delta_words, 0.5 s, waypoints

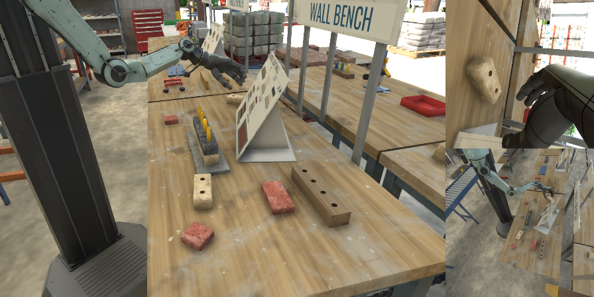R 40 383 1266, 64 61 -48, 60 1 80, 68, tips 20 12 148, 28 100 150, 5 99 150, -17 100 145. Base. Camera 1359, -2 49 87, 100 4 0

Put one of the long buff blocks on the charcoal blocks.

R right 12 down 39 away 57 ccw 5 tipright 1 open 1t500499500i500500500m500500500 B500500500
